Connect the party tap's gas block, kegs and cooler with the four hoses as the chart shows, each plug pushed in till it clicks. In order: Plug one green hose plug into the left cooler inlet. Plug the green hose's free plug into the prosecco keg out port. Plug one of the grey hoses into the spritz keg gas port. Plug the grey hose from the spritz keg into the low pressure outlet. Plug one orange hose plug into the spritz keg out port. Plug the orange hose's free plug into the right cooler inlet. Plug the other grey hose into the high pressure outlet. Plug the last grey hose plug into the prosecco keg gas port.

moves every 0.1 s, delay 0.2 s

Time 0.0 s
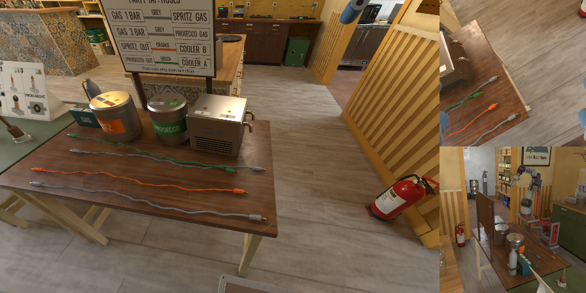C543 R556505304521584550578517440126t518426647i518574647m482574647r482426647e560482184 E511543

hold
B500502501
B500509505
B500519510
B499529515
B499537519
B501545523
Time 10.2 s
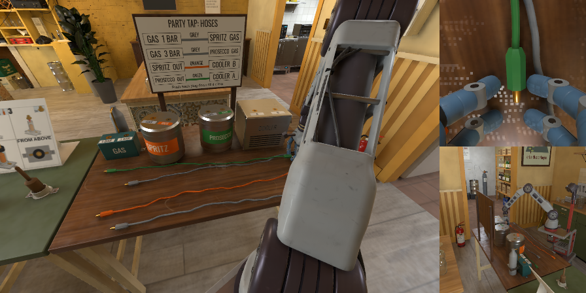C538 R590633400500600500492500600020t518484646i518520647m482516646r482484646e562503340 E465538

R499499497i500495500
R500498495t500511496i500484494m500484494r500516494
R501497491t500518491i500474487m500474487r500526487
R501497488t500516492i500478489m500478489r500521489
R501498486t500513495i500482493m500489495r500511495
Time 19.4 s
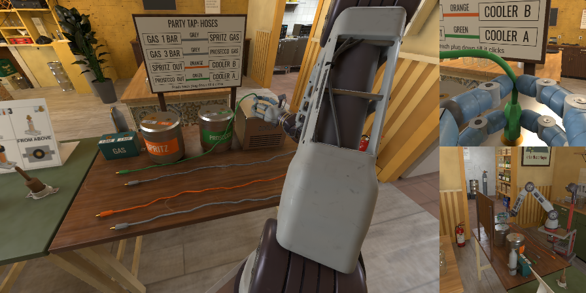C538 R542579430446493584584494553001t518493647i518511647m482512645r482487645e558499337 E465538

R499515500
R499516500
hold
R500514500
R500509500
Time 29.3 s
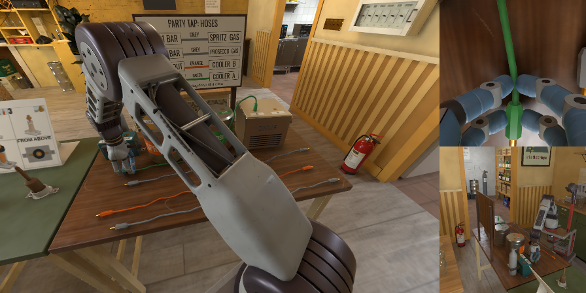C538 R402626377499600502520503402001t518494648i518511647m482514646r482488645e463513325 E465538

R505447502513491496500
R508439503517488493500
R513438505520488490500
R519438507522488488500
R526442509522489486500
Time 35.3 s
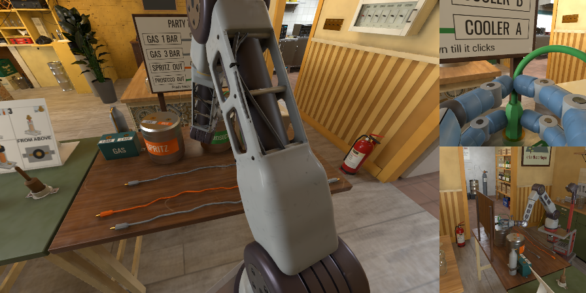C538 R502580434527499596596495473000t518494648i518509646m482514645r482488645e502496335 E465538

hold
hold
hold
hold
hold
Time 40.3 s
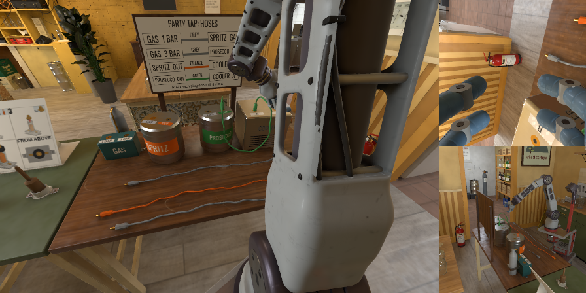C538 R571562400573566517435575487046t519469646i518531647m482531646r482469646e527475306 E465538

R539505512518529519500
R540508512518529519500
R540516513517529519500
R539523513516530520500
R534536512514531521500
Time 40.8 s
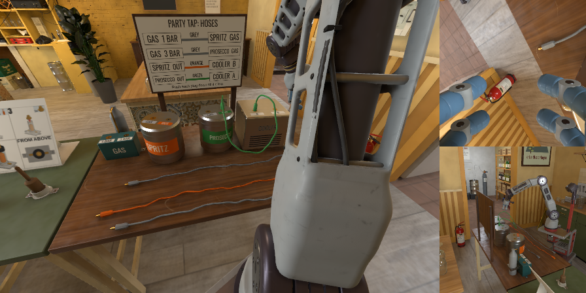C538 R591568406552585507423543547046t519469646i518531647m482531646r482469646e538480315 E465538

R528545511512531521500
R519556509509530521500
R511561507508530522500
R505563505506528521500
R502560504503524518500
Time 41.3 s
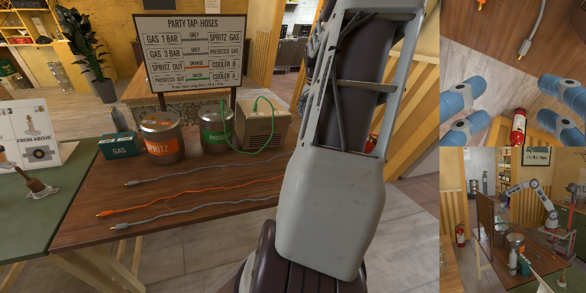C538 R601595411518598503453506588046t519469646i518531647m482531646r482469646e554491329 E465538

R501551503501517513500
R500540501499510508500
R500526500499505504500
R500517501499501502500
R500507500
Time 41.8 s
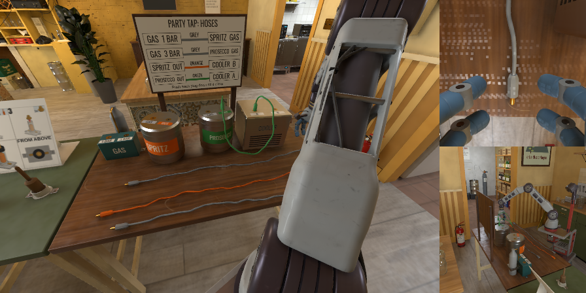C538 R601616412502600500474500597046t519469646i518531647m482531646r482469646e564503339 E465538

R500503500
hold
hold
hold
hold
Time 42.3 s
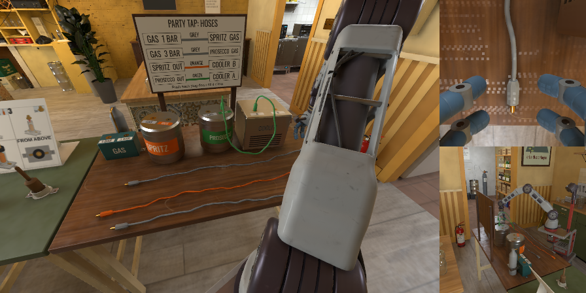C538 R601618412501600500474500597046t519469646i518531647m482531646r482469646e564505340 E465538

hold
hold
Ri500499499
R500502500t500503500i500495499m500496500r500503500
R500506500t500504500m500495500r500507500
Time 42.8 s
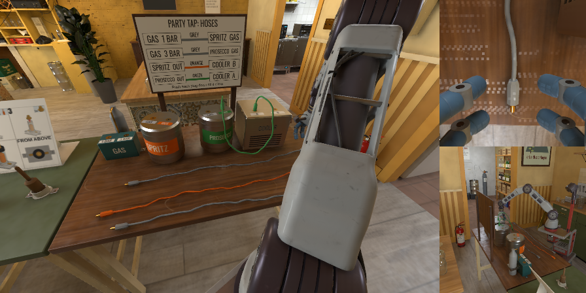C538 R601618412501600500474500597046t519469646i518531647m482531646r482469646e564505340 E465538

R500511500500501500500t500504500i500495500r500505500
R500516500500502500500t500504500i500496500m500495500r500504500
R500521500499503501500t500504500i500496500m500495500r500504500
R500524500499503501500t500504500i500497500
R500522500t500503499i500495499m500495499r500505499
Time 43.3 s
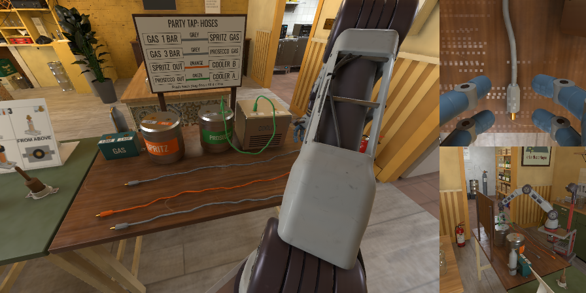C538 R601626412500600499477501597032t519475646i518524646m482524646r482476646e566508343 E465538

R499518500501501500500t500514496i500480493m500480493r500520494
R500513500t500501501i500500501m500500501r500501501
R500508500t500507498i500490497m500489497r500510497
Rt500494503i500510504m500510504r500490504
Rt500496501m500509502r500493502
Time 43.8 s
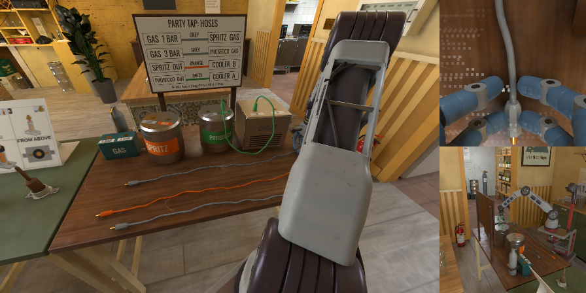C538 R601633412500600500478500598014t519483645i518514644m482515645r482485644e567512345 E465538

Rm500511503r500491503
Rt500496501m500505501r500495501
hold
Rt500499500i500502500m500502500
Ri500502500
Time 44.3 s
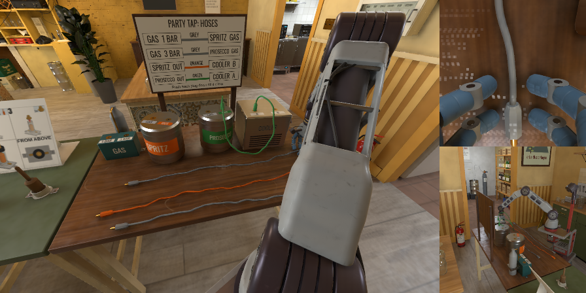C538 R601633412500600500478500598028t519478646i518522646m482524647r482478647e567512345 E465538

Rt500501500i500501500m500501500r500499500
Rt500505500i500496500m500495500r500504500
Rr500505500
Rt500505500i500495500
Rt500505500i500495500m500494500r500505500
Rt500505500i500495500m500495500r500505500
Rt500505500i500495500m500494500r500505500
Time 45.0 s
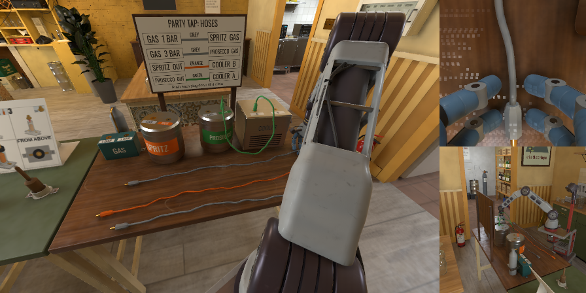C538 R601633412500600500478500598016t519484647i518516647m482518647r482483647e567512345 E465538

Rt500505500i500495500m500494500r500505500
Rt500505500i500495500m500499500r500501500
Rt500505500i500495500
Rt500505500i500495500r500500499
Rt500506500i500494500
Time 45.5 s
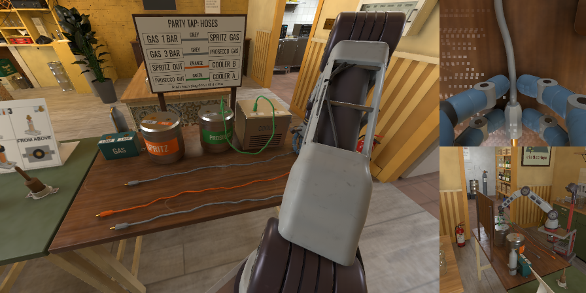C538 R601633412500600500478500598005t519490647i518511647m482516647r482485647e567512345 E465538

Rt500507499i500493499
Rt500508499i500492499
Rt500512494i500483492m500485494r500513495
Rt500525485i500465479m500467482r500532483
Rt500536474i500452462m500454468r500545469
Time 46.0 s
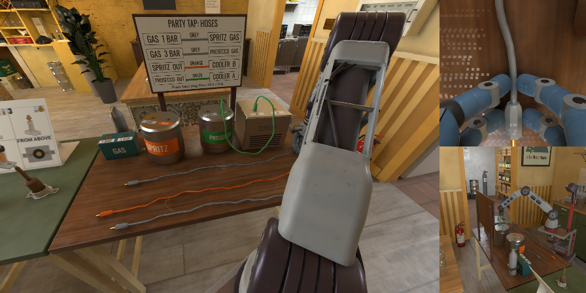C538 R601632412500600500478500598003t519492649i518511649m482515647r482485646e567511345 E465538

R499499498t500538473i500451460m500454466r500546467
R498494496t500537473
R495484492
R492474487500499499500
R488463481500493497500
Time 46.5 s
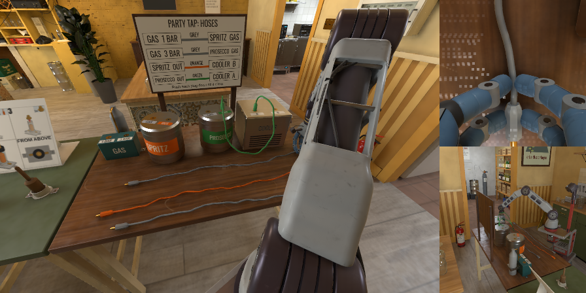C538 R600630410500600500478500598001t519492648i518510647m482513646r482487646e566509343 E465538

R484455475498486495500
R479449471496480494500
R475448469494476493500
R470451469493473492500
R468456470492472491500
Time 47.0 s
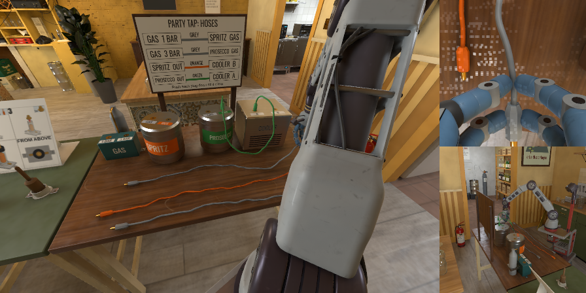C538 R589604395511599497449508586001t519492648i518510647m482513646r482488646e554490327 E465538

R466462473491471491500
R465468476491471492500
R465473479491472492500i500452461
R465477481491472492500
R464482483490472492500
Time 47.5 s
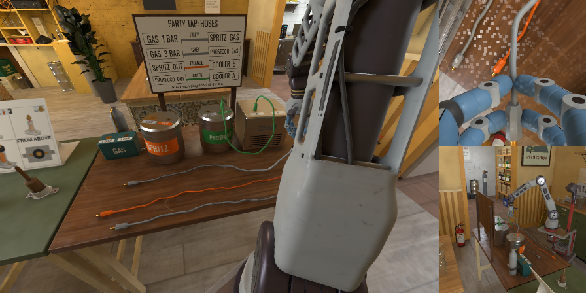C538 R574587383527596494419527552001t519492648i518509647m482513646r482488646e538477309 E465538

R464485485490472491500
R465488487490473491500
R466489489490473491500
R466491491489473491500
R466492492490472491500
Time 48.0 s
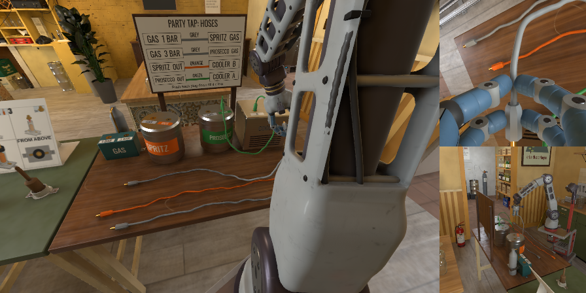C538 R554579375547588497412547495001t519492648i518509647m482513646r482488646e528473298 E465538

R466493494490473491500
R466493495490473490500r500544468
R466493498491473489500
R466493498491473488500
R465494500491474488500
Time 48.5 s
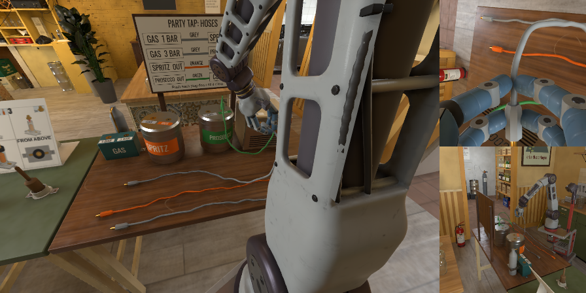C538 R538575373561579508433556451000t519492648i518509647m482513646r482487646e522472293 E465538

R464495501491474487500
R463495502492474487500i500453462
R462494503493474486500
R461494504493475485500
R460495505493475484500
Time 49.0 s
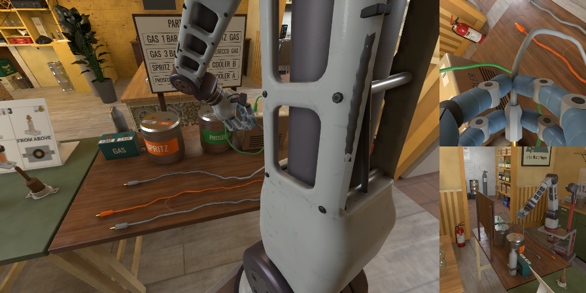C538 R518571375570564531484556419000t519493648i518508646m482513646r482487646e515472292 E465538

R459496507493475483500
R457496508494476482500
R454497510495477482500
R452497511495477481500
R450497512496477479500
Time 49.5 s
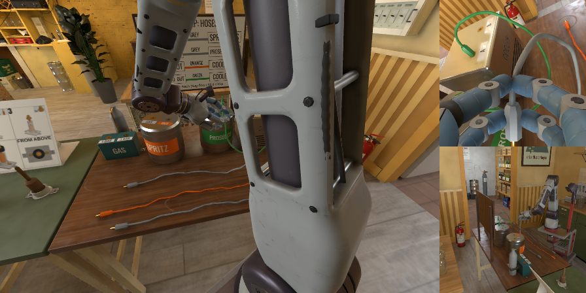C538 R495568380569546555537543417000t519493648i518507646m482513646r482487646e503475295 E465538

R446498513497478479500
R442498513499479478500
R439498514500480478500i500455463
R436498515501481479500
R436498516503483480500
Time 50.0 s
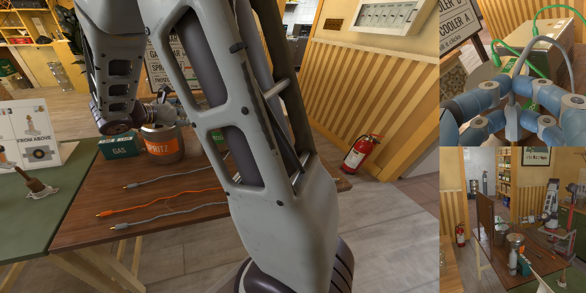C538 R468566386559526576574519436000t519493648i518507646m482513646r482487646e485483300 E465538

R436500519505485482500
R437501522506488484500t499536474
R442503527506491488500
R450505533507495492500
R467507536506499497500
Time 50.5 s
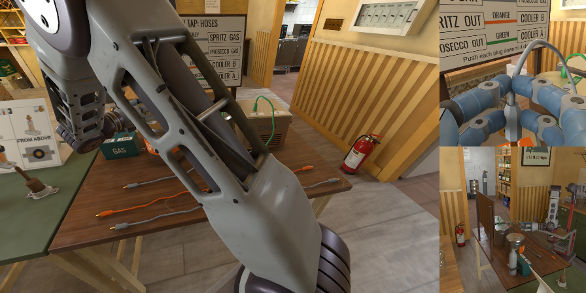C538 R434566398544504590590497456000t519493648i518507646m482513646r482487646e466498307 E465538

R486509536504502501500
R500506529503503503500
R504506519
R504503509501501501500
hold
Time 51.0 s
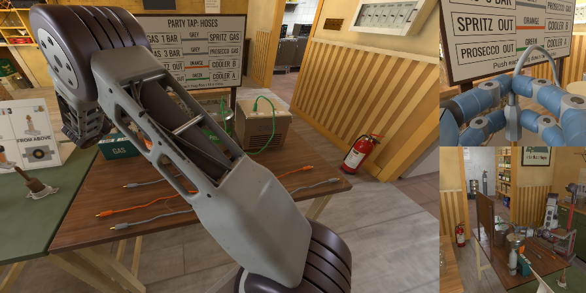C538 R426569413547497588588500453000t519493647i518507646m482513646r482487646e458511316 E465538

hold
hold
hold
hold
hold
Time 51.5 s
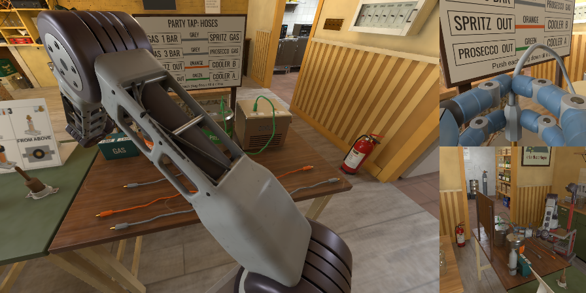C538 R427569414547497588588500453000t519493647i518507646m482513646r482487646e458512317 E465538

R500501499
R500503499
R499506498
R499509497501500499500
R499510497
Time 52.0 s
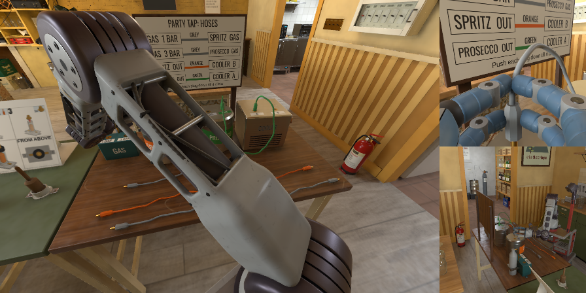C538 R427571413547497588588500453000t519493647i518507646m482513646r482487646e458512317 E465538

R499510498501500499500
R500510498
R500511499501500500500
R500511499
R500511500
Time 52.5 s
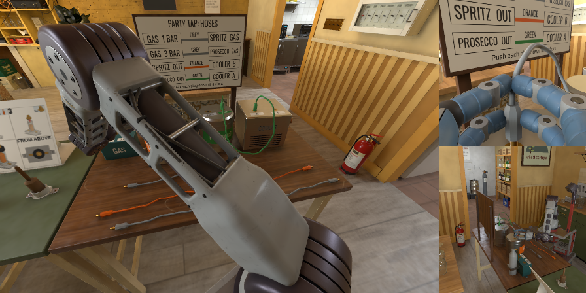C538 R426576412547495588588500453000t519493647i518507646m482513646r482487646e456516318 E465538

R500512500
R500513500
R500515500
R500517500
R500515500
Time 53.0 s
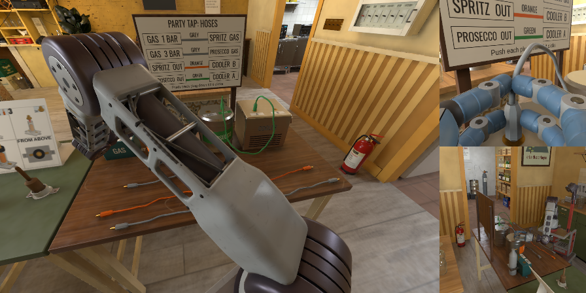C538 R426580412547494588588501453000t519493648i518507646m482513646r482487646e454518319 E465538

R500516501
hold
R500514501
R500509500
R501504500
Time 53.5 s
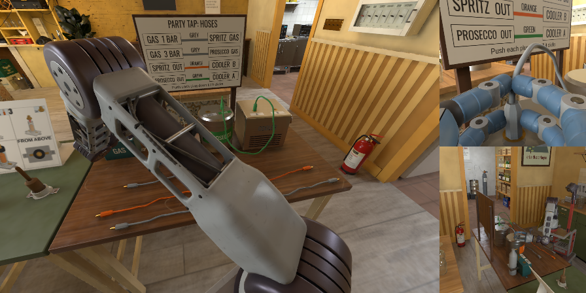C538 R426580412547493588588501453000t519493648i518507646m482513646r482487646e453519320 E465538

R501504501
R500504501
R500504500
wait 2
R500502501i500456464m500455467
R500500501t499524484i500468478m500467479r500533480
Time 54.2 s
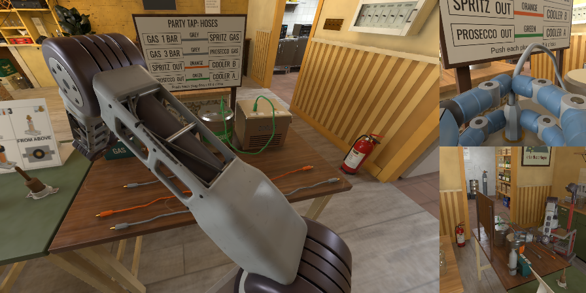C538 R426580412547494588588501453000t519493648i518507646m482513646r482487646e454518319 E465538

R500499500t499498496i500498496m500494496r500506496
Rt499479499i500521500m500515500r500485501
R498499497499499500500t499476500i500526501m500519501r500481501
R496498491499498499500t500478501i500527502m500521501r500480501
R491497482499496498500t500491500i500512501m500511501r500490501
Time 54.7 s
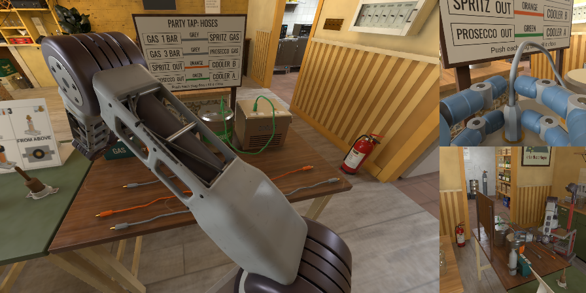C538 R426580411546495588589500453027t518477646i518520646m482522646r482478646e454517318 E465538

R487497474497496500500t500499500i500503500m500503500r500498500
R483495464491498508500m500499500
R482493458484501517500i500498500m500498500
R482492456479504523500
R485494458477506527500i500499500
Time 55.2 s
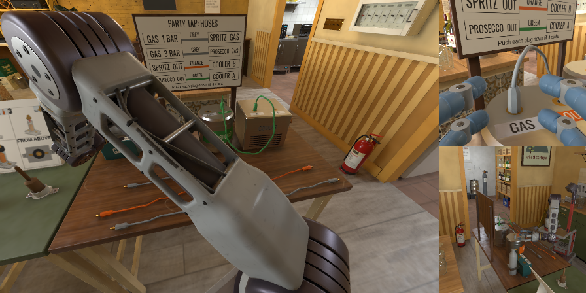C538 R419578396542511590590504457047t518469647i518532646m482532647r482469647e455508307 E465538

R489496460475507528500
R493499461475507528500
R499503463475508528500
R504509464474510527500
R508520469474513525500
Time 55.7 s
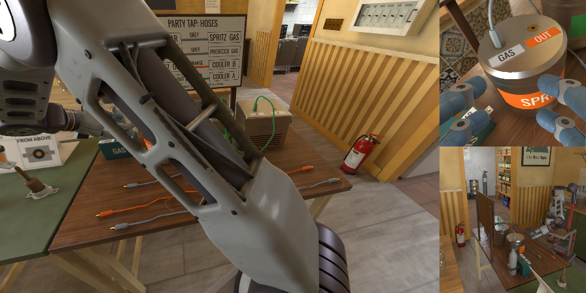C538 R414579373531569565574525438046t518469647i518531646m482531647r482469647e468492297 E465538

R509531475474515523500
R509541483474518522500
R508546489475521521500
R506551494478523518500
R506550496481522515500
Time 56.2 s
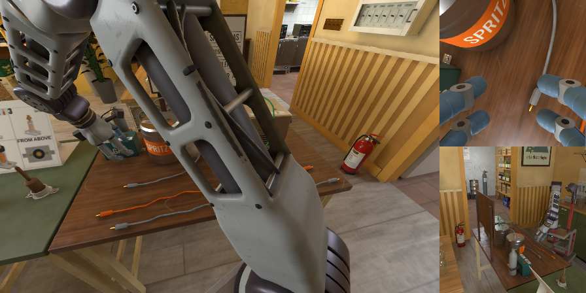C538 R417596361512596525545518413046t518469647i518531646m482531647r482469647e478487301 E465538

R504545498485518511500
R504536499490513507500
R502525500494507503500
R501515500
R500507501
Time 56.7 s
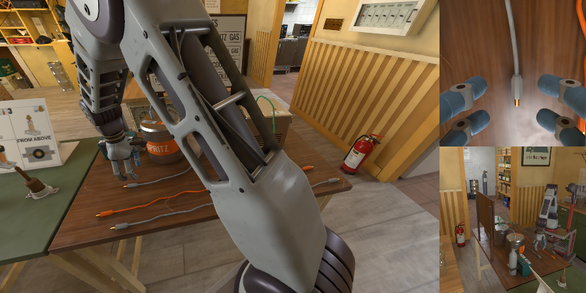C538 R418617359498600501516501401046t518469647i518531646m482531647r482469647e476493312 E465538

hold
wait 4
R501500500
hold
hold
hold
